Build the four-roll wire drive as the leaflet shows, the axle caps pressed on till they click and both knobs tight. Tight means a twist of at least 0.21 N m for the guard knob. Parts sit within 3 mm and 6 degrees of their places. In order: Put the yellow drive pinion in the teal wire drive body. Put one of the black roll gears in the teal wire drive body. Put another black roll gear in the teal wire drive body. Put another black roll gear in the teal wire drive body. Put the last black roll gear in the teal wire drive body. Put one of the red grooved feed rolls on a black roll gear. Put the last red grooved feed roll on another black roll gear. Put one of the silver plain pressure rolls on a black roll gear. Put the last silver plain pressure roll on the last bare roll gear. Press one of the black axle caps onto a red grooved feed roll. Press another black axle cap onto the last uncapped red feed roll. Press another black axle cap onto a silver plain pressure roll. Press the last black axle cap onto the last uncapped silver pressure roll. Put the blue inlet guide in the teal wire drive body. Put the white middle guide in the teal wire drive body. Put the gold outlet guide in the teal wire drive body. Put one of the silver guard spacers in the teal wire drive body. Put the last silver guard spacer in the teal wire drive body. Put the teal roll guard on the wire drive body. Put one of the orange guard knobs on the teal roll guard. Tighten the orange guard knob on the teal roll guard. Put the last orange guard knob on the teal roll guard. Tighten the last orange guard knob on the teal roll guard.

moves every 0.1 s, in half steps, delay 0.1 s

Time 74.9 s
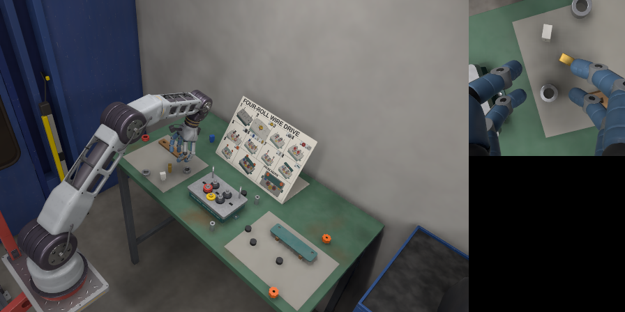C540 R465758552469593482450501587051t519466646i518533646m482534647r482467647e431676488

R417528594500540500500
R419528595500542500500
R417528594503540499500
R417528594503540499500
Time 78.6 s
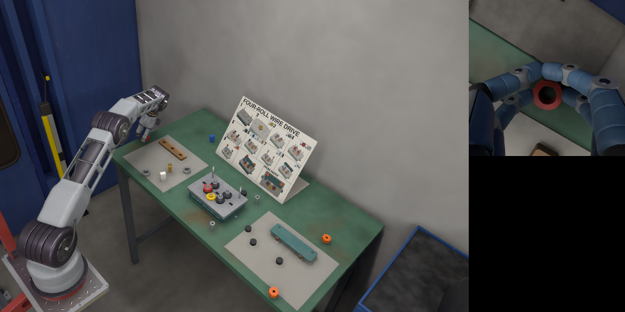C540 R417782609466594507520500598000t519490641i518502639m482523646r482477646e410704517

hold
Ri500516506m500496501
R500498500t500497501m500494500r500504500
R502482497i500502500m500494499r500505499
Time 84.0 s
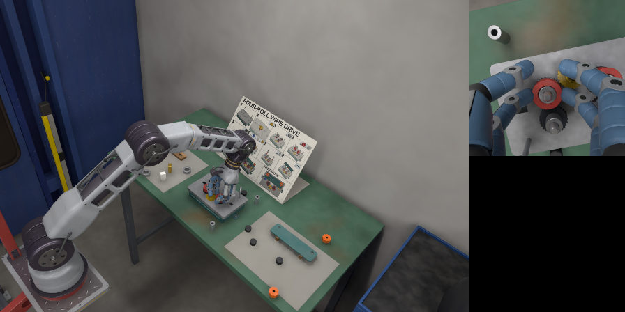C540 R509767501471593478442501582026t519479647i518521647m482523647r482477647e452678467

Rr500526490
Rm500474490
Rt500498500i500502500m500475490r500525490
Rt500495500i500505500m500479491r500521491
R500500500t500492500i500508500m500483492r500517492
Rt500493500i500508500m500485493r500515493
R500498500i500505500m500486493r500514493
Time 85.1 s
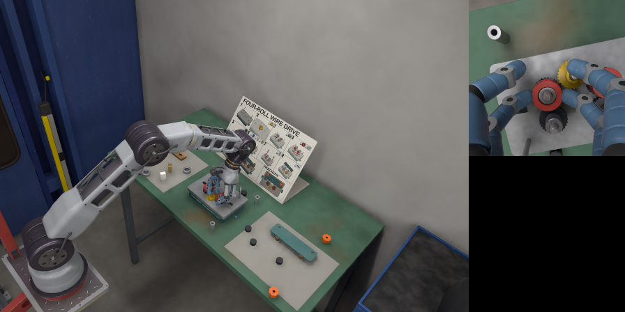C540 R509767501471593478442501582043t519470647i518530647m482524644r482477644e452678467

Rm500492498r500508498
Rm500493499r500507499
Rm500494499r500506499
Rm500495500r500505500
Rm500496500r500504500
Rm500497500r500502500
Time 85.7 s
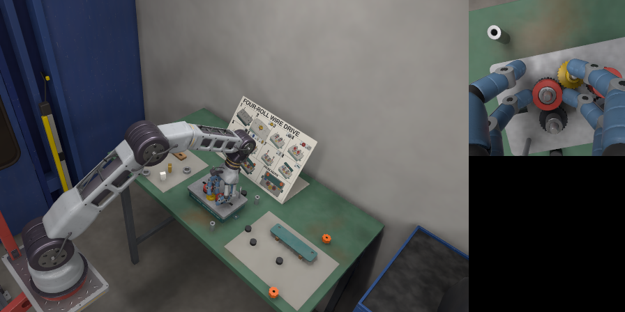C540 R509767501471593478442501582043t519470647i518530647m482524645r482476645e452678467

Rm500498500
Rm500499500r500500499
Rm500499500
Rt500498500i500502500m500502500r500496500
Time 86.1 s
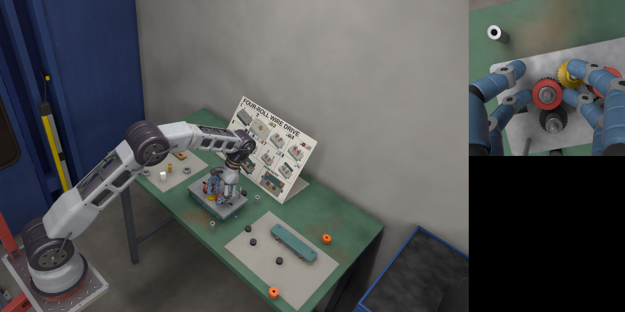C540 R509767501471593478442501582043t519470647i518530647m482525646r482475646e452678467

Rm500504500r500495501
Ri500502500m500505500r500495501
Rm500505501r500495501
hold
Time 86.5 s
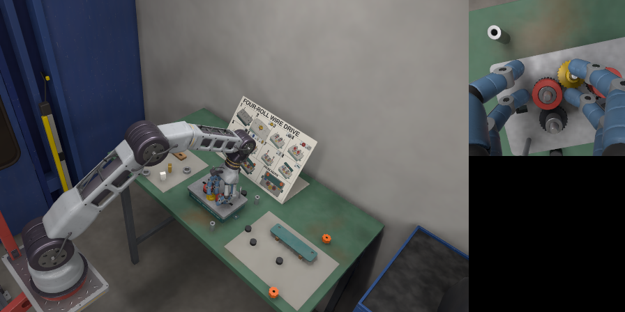C540 R509767501471593478442501582047t519469647i518531647m482529646r482471646e452678467

hold
Rm500501500
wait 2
R499482502t500498500i500502500m500502500r500498500
R496460507
R487438523502500497500
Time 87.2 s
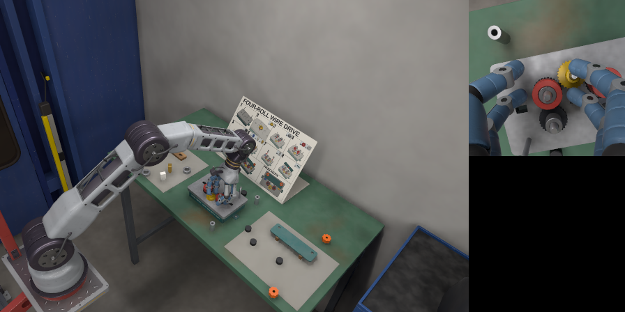C540 R509766501471593478442501582048t519468647i518532647m482532647r482468647e452677467

R475432541503500495500
R461440567507498493500
R450460587510498488500
R442482599513500484500
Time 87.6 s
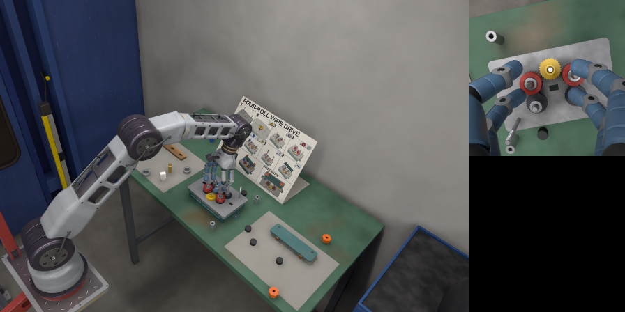C540 R505754509474595481442501581051t519467647i518533647m482533647r482467647e446673468

R439498601514502483500
R439514601514500483500
R439520601514500483500
R442532599513500484500
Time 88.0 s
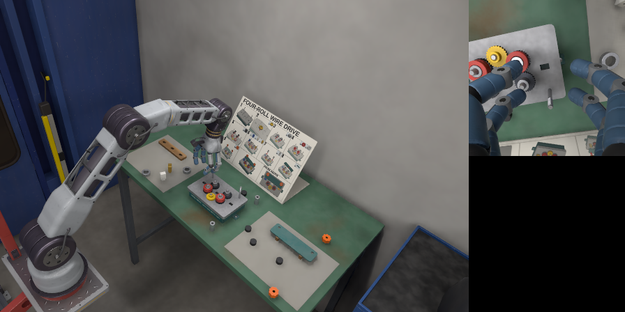C540 R493752530486598489442501581051t519467647i518533647m482533647r482467647e436668474

R446546594512500486500
R452564581510500488500
R459574566509500489500
R473572545
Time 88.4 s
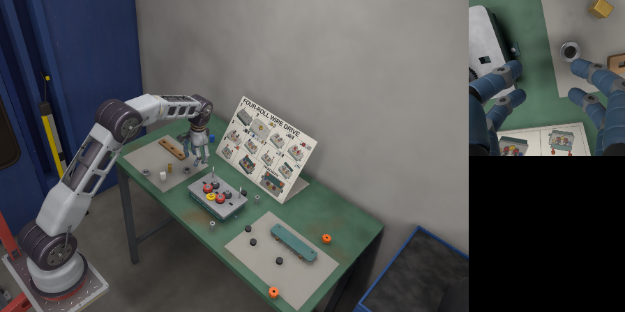C540 R483762550497600496442501581051t519467647i518533647m482533647r482467647e429670482

R486562525504500498500
R495546508
R498532503503500499500
R499516502
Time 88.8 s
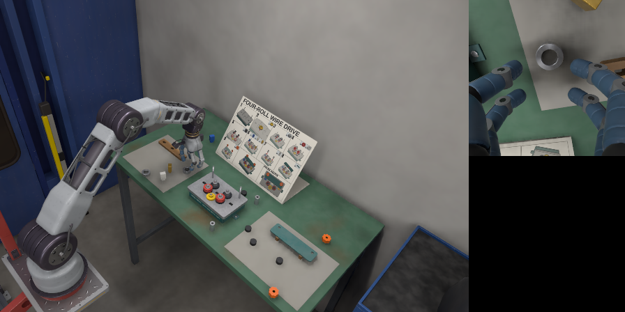C540 R479775557499600499442500581051t519467647i518533647m482533647r482467647e429674487

hold
hold
hold
R500508500t500503500i500497500m500497500r500503500
R496516502t500506499i500492499m500492499r500508499
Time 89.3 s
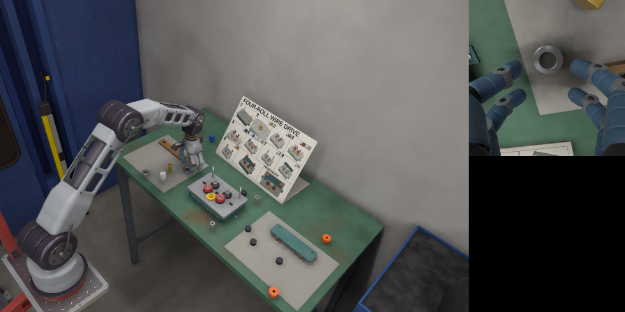C540 R479777557500600500442500581051t519467647i518533647m482533647r482467647e429674488

R496524502t500502500i500499500m500499500r500501500
R497524501i500499500m500499500r500501500
R500522500i500502500m500502500
R500514500
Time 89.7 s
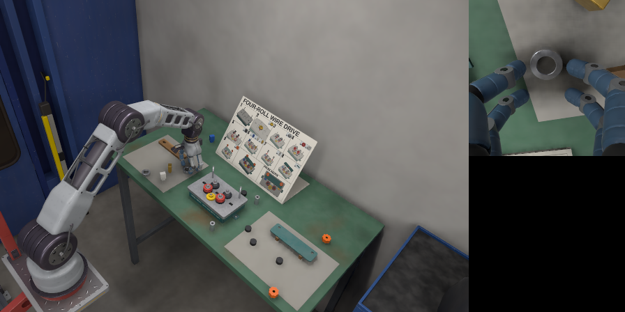C540 R478781557499600500442500581044t519470647i518530646m482530647r482470646e429676489

hold
R500502500
hold
hold
R502500501t500504499i500497500m500497500r500503500
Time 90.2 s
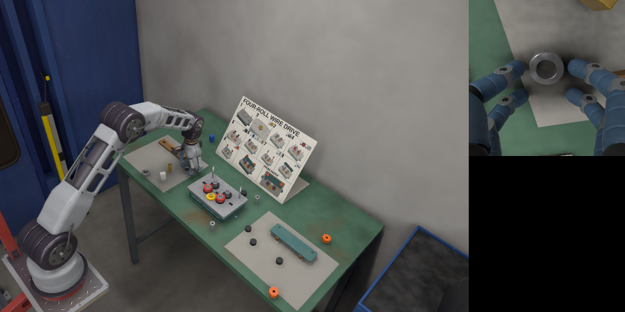C540 R478783557500600500442500581045t519469647i518531646m482530646r482470646e430677490

Rt500508499i500494500m500493500r500507500
R502500501t500511500i500490500m500490500r500510500
Rt500501500i500499500m500499500r500501500
Rt500507498i500489497m500489497r500511497
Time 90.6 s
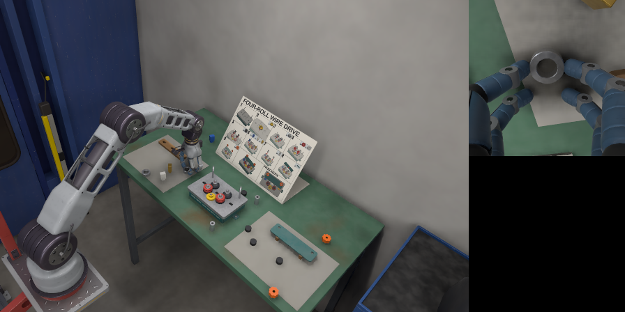C540 R479783557500600500442500581033t519476647i518525647m482523646r482477646e430677490

Rt500519492i500472489m500474489r500526489
Rt500530486i500458478m500460478r500540478
Rt500530485i500458477
Rt500533484i500456476m500476486r500524486
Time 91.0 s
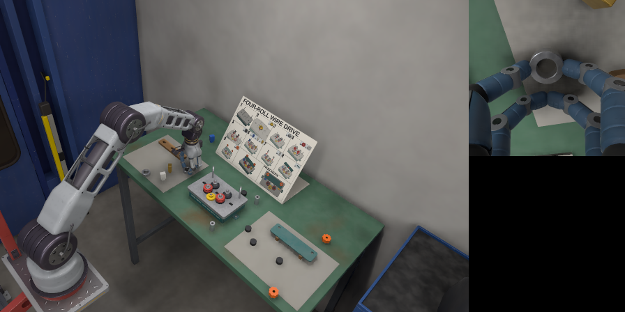C540 R479783557500600500442500581029t519478646i518523646m482505639r482495639e430677490

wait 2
Rt500531485r500523486
Rt500530486i500457477m500478487r500522487
Rt500529487i500459479m500480488r500520488
Rt500528488i500460480m500481489r500519489
Rt500527488
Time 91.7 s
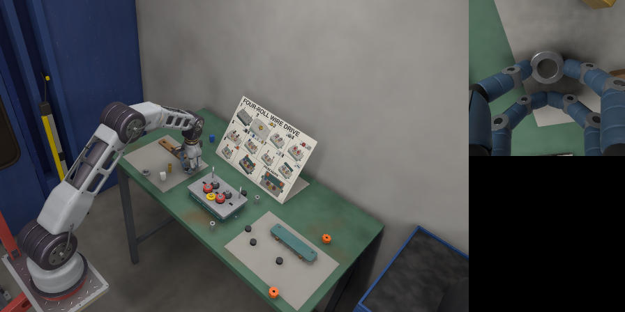C540 R479783557500600500442500581029t519479646i518524646m482505640r482495640e430677490

R500496500t500526489i500462482m500483491r500517491
R500482500i500463483
R500462500t499525489m500484491r500516491
R505436496t499525490i500464484m500485492r500515492
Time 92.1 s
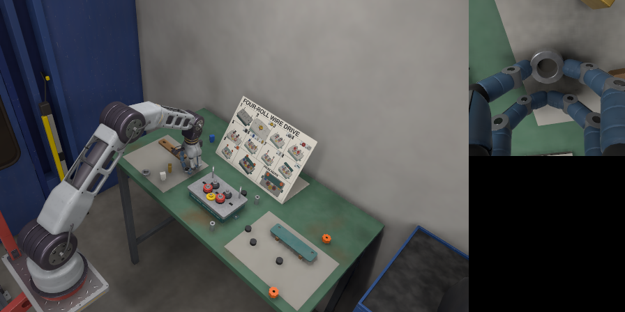C540 R479782557500600500442500581029t519478646i518524646m482505641r482495641e429676489

R511414490502502501500t500524490i500465484
R521402478503502502500m500486492r500514492
R535400465505502503500t500523491i500466485m500486493r500514493
R551414448506504506500m500487493r500513493
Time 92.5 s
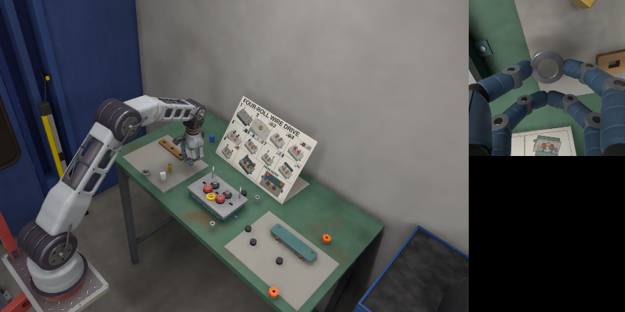C540 R481766555499600501442498582029t519478646i518524646m482505641r482495641e428670484

R567430434507506507500i500467486
R577454423509506508500
R580470418512506508500t500522491i500468486m500488494r500512494
R583494418512506508500t500521491i500469487m500489494r500511494
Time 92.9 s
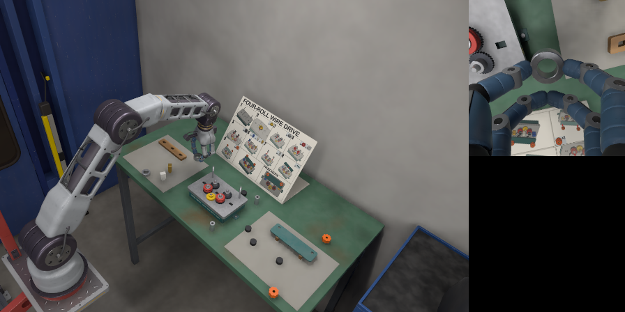C540 R493751542495600507445491583030t518478646i518524646m482505641r482495641e432665473

R580512421510506507500t500521492m500489495r500510495
R562538438507504504500m500490495
R540556457505502503500i500470488
R520558480
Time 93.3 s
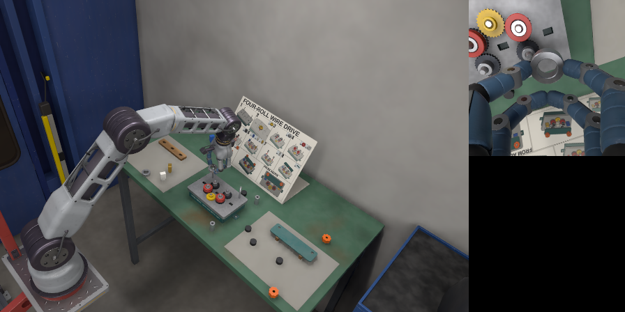C540 R508753527491598515449483584030t518478646i518524646m482506641r482495641e440665465

R508544491500502500500
R501528498
R500518500
R500508500t500520492i500471488m500491495r500509495
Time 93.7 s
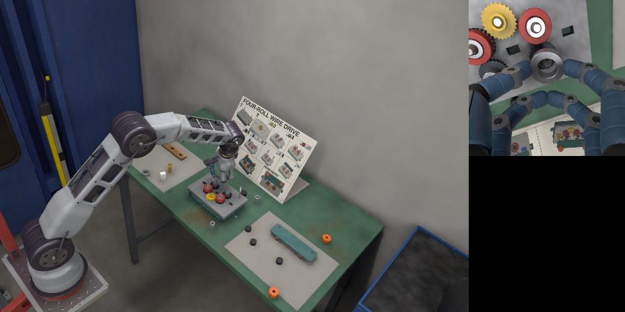C540 R511762524490598516450481585030t518478646i518524646m482506641r482495641e444668465

hold
hold
hold
R500500500t500521492i500470488m500490495r500510495
R500504500499500502500
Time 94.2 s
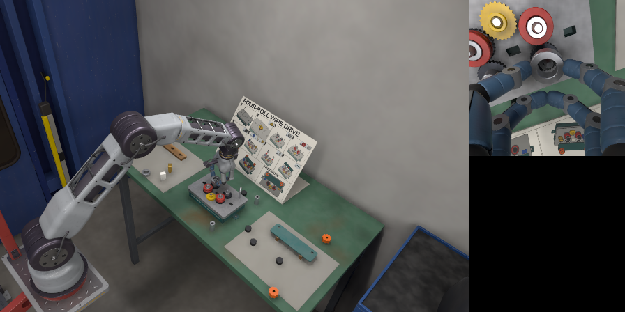C540 R511764524490598516450482585030t518478646i518524646m482506641r482495641e444668465

R500508500
R500510500499498502500
R499506502
R501506503499500502500
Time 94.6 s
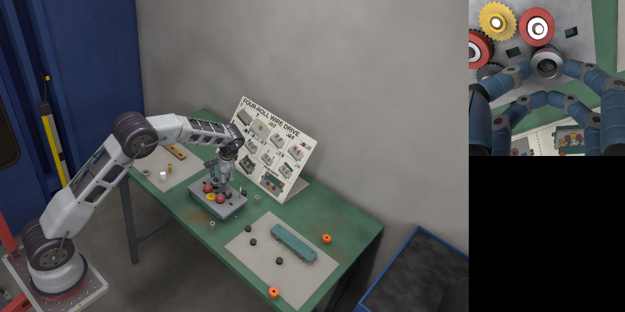C540 R511765524489598515450482584030t518478646i518524646m482506641r482495641e444669465

R498504503
R498504503495500497500
R497502505490500493500
R497504505485500490500
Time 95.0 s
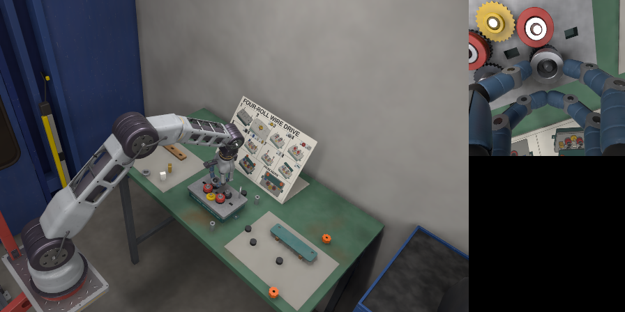C540 R510766524490599513450484585030t518478646i518524646m482506641r482495641e445670466

R497506505483500489500
R498506503483500489500
R498506503486500493500
R499506502492500495500
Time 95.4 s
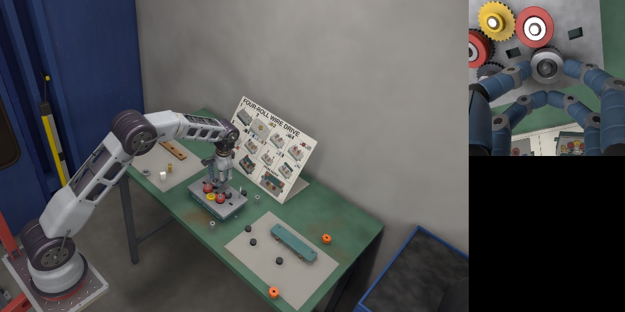C540 R510767525497600501449497586030t518478646i518524646m482506641r482495641e443670470

R500508500497500498500
R500510500
R500510500t500520492i499471488
hold
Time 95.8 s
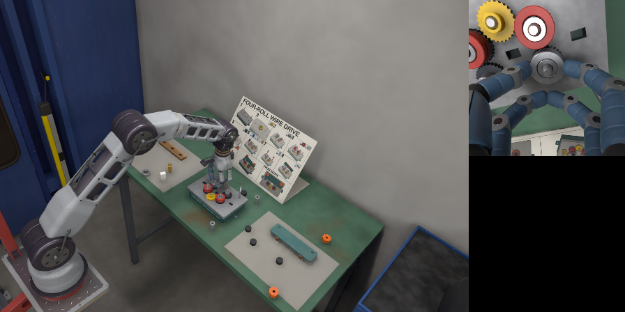C540 R510769525498600499449500586030t518478646i518524646m482506641r482495641e442671471

Ri499470488
hold
Rt501521492i499470488
R500502500t500516494i499477492m500492496r500508496
Rt500505498i500492498m500497499r500503499
Rt499500500i500500501m500501500r500499500
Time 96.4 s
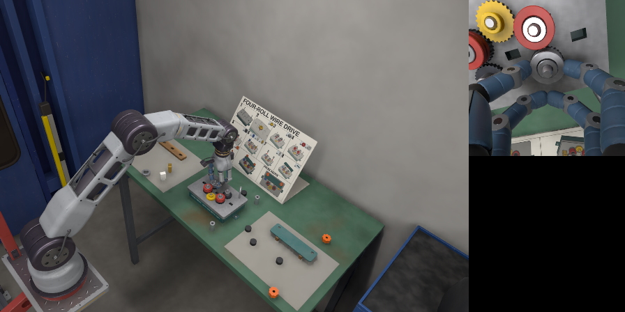C540 R510769525498600499449500586031t518477646i518524646m482506641r482494641e443672471

Rt500499500i500501500
Rm500501500r500499500
Rt500499500i500500499
Rt500497500i500502500m500503500r500497500
Rt500494500i500506500m500510502r500490502
Ri500506500m500516504r500484504
Rt500498500i500503500m500515504r500484504
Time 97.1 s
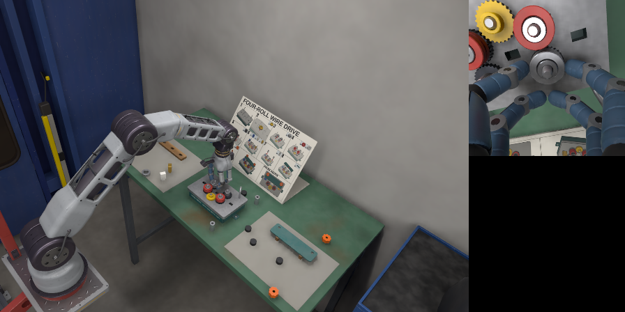C540 R510770525498600499449500586039t518473647i518528646m482510642r482490642e443672471

Rt500501500i500499500m500511503r500488503
R500498500m500507502
Ri500497500m500504501
R500498500r500498501
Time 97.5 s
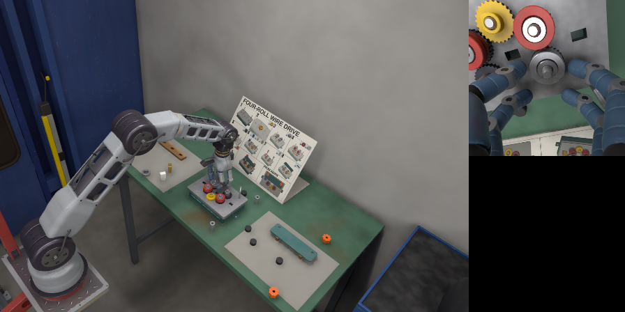C540 R510769525498600499449500586043t518472647i518530646m482526646r482474646e443672471

R500498500
hold
hold
hold
R499478502t500497500i500503500m500504500r500496500
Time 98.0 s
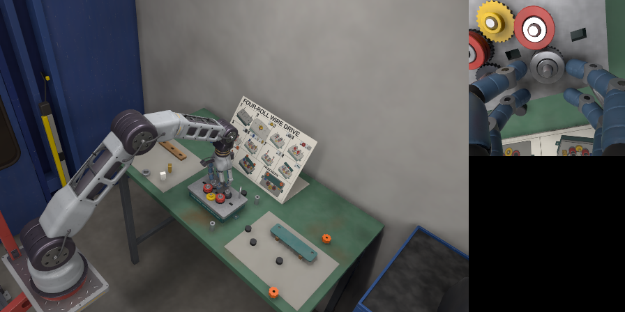C540 R510769525498600499449500586041t518472647i518528646m482527647r482472647e443671471

R496454502500498500500t500495500i500505500m500506500r500495500
R488422504r500495500
R477404506500496500500
R450400515500490500500
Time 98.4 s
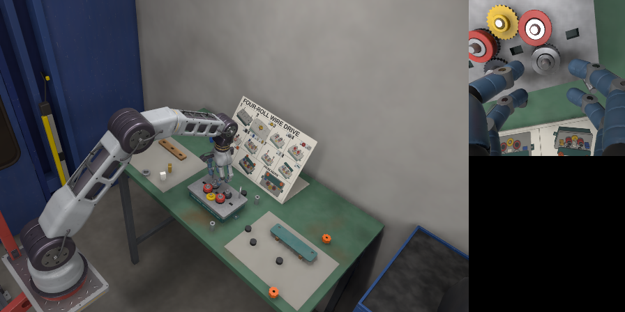C540 R509761525498600499448500586048t518468647i518532646m482532647r482468647e440669470

R422418523500486500500
R398456531500482500500
R386492535500478500500
R380526536500474500500
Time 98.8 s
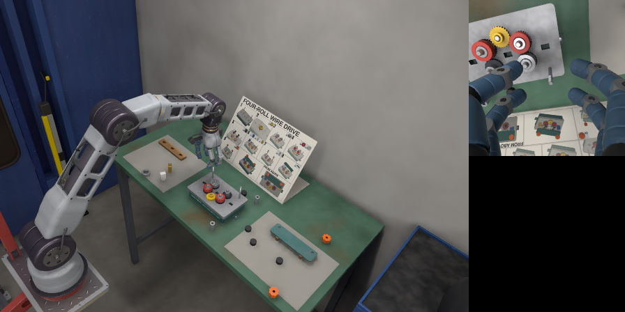C540 R495744530499600499441500581050t518467647i518533646m482533646r482467647e429660468

R383542536500474500500
R387554533502476501500
R390558533502476501500
R390560533502476501500
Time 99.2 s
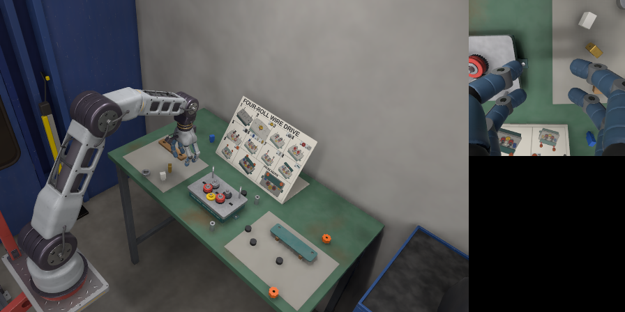C540 R471752538500600499427501569050t518467647i518533646m482533646r482467647e417655469

R392562534500478500500
R393562532500480500500
R396564530502482501500
R414558525502486501500
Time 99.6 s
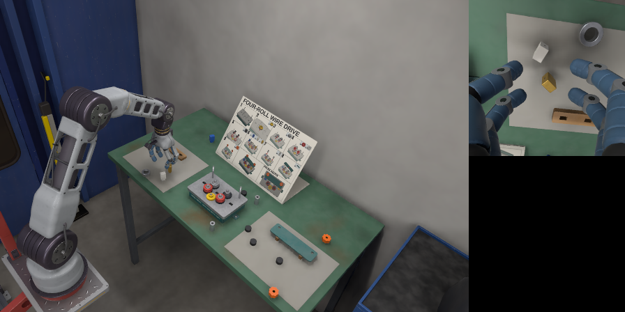C540 R449764545501600499417501556050t518467647i518533646m482533646r482467647e409655474

R437548519502490501500
R463536512
R482528505
R493516503500498500500
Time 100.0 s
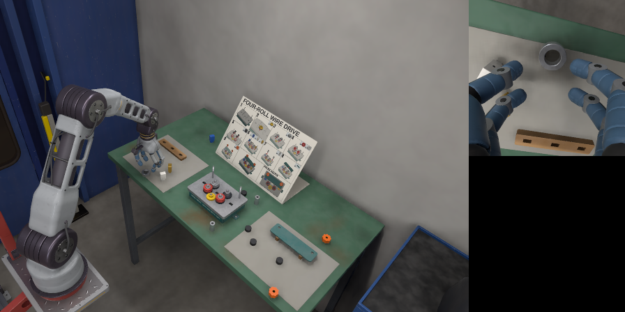C540 R435775550500600500413500550050t518467647i518533646m482533646r482467647e405657479

hold
hold
hold
R499508502r500501500
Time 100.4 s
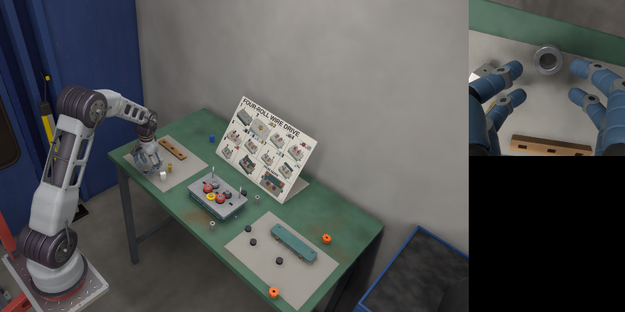C540 R434777550500600500413500549050t518467647i518533646m482533646r482467647e405658480

R498516503t500506499i500491499m500491499r500509498
R498524503t500501500i500499500m500499500r500502500
R499524502t500504499i500494499m500494499r500506499
R500522500t500499501i500502501m500502501r500498501
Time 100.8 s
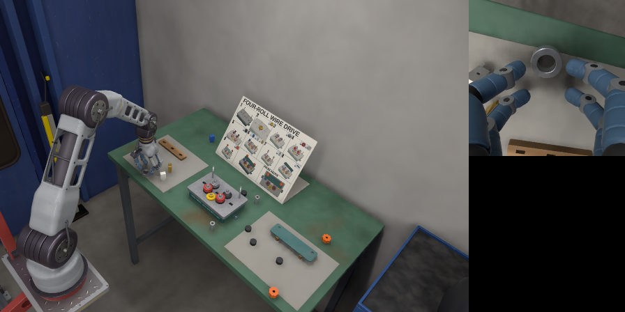C540 R434780551500600500413500549043t518470646i518529646m482529646r482471646e405659482

R500514500
R500508500
Ri500501500m500501500
hold
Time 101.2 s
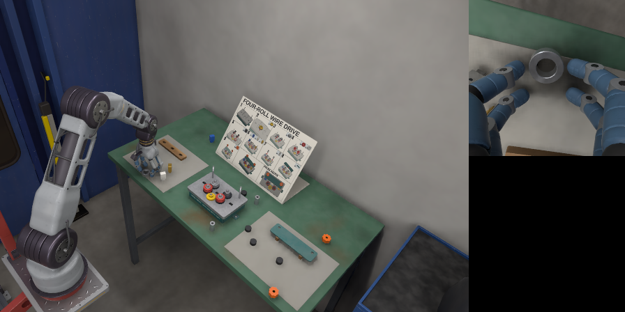C540 R433783551500600500413500549045t518469647i518530647m482530647r482470647e406660484

hold
Rt500505500i500496500m500496500r500504500
Rt500508500i500492500m500492500r500507500
Rt500511500i500489500m500489500r500510500
Rt500506500i500495500m500495500r500505500
Rt500501499i500500499m500494500r500506500
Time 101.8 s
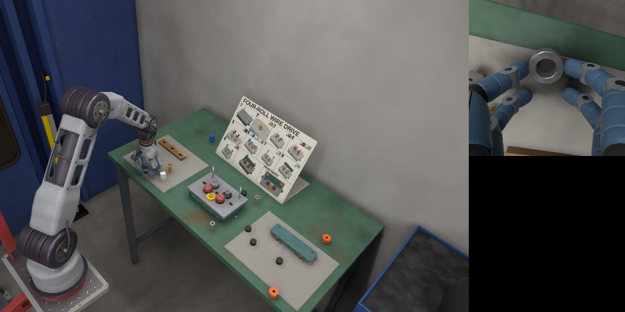C540 R434783551500600500413500549034t518475647i518525647m482524647r482476647e406660484

Rt500509497i500488496m500491497r500509497
Rt500521492i500472489m500476490r500524490
Rt500530486i500459479m500465480r500535480
Rt500531485i500457477m500470482r500530482
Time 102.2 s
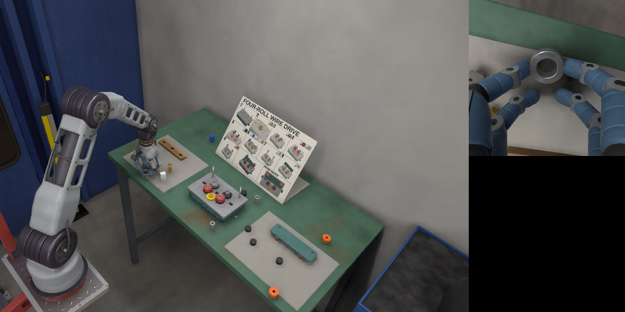C540 R433783551500600500413500549032t518477647i518524647m482513644r482487644e406660484

Rt500528488i500461481m500481490r500519490
Rt500521492i500469488m500490496r500510496
Rt500514496i500479494m500499501r500501501
Rt500511497i500482495m500502501r500498501
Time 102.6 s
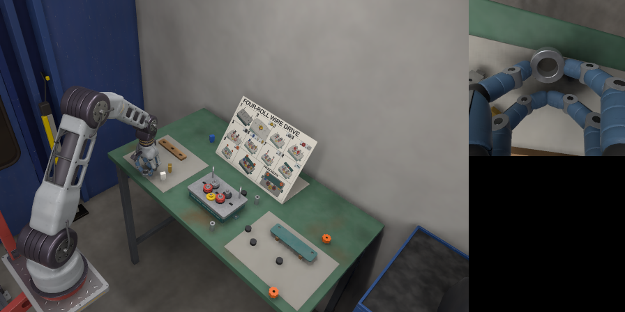C540 R433783551500600500413500549030t518478646i518524646m482505641r482495641e406660484

R501488498t500511497i500483495m500502501r500498501
R501472498t500510497m500502501r500497501
R513448494i500484496m500502501
R534430489i500485496m500503501r500497501
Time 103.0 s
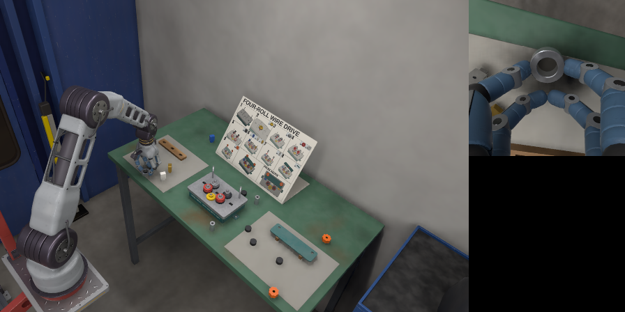C540 R434780551500600500413500549031t518477647i518525647m482508642r482492642e406659482

R560426477498500499500t501511497i500483495m500501500r500499500
R586438468498500496500t501512496i500481494m500498499r500502499
R602454462496500495500t500514496i500479493m500495498r500505498
R610466457496500492500t500516495i500476492m500493497r500507497
